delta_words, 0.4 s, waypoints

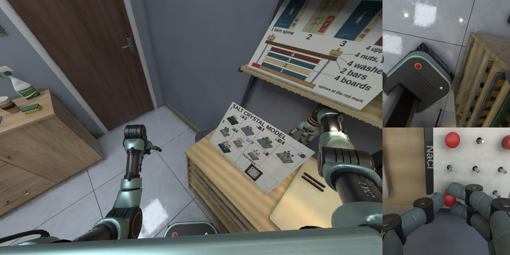R 604 608 429, 0 100 0, -72 0 70, 4, tips 0 -10 146, 12 10 147, -12 11 146. L -233 654 333, 0 100 0, 65 0 76, 126, tips 0 75 145, 12 -74 147, -12 -74 147. Base. Camera 1500, 0 76 65, 100 0 0

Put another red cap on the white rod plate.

R down 8 near 1 tipaway 0 close 4t500504499i500497499m500497499 L right 0 B500500500
